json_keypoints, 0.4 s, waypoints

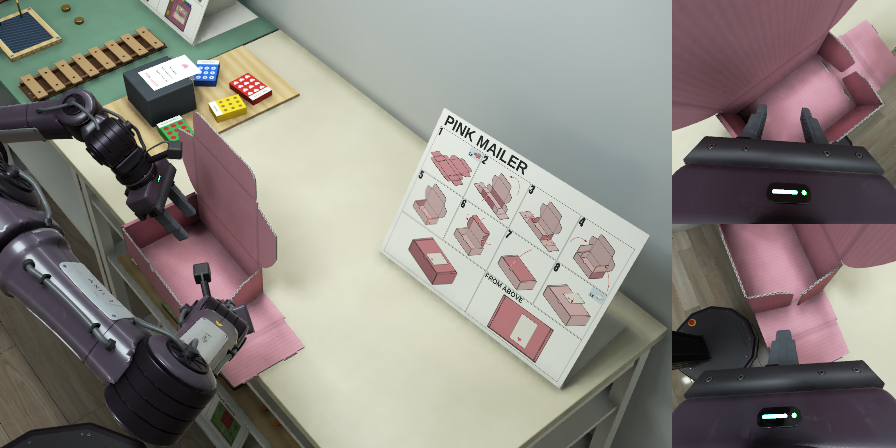R 352 -205 868, 31 50 -81, 92 -36 13, 0. L 426 15 900, 35 -34 -87, -70 -71 0, 49. Base. Camera -63 -1048 2090, 43 54 -73, 78 -62 0
{"right": {"points": [315.5, -265.5, 965.2, 343.1, -201.5, 867.0, 361.6, -208.7, 869.6]}, "left": {"points": [383.7, 56.6, 1004.3, 401.4, -9.0, 899.7, 449.7, 39.7, 899.8]}, "base": [0.0, 0.0, 0.000]}

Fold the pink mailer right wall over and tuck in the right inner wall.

{"right": {"points": [259.4, -297.8, 923.5, 308.1, -220.2, 845.3, 325.1, -231.2, 847.7]}, "left": {"points": [397.6, 47.3, 953.2, 397.7, -9.5, 842.8, 450.4, 26.0, 842.8]}, "base": [-0.1, 0.0, 0.000]}
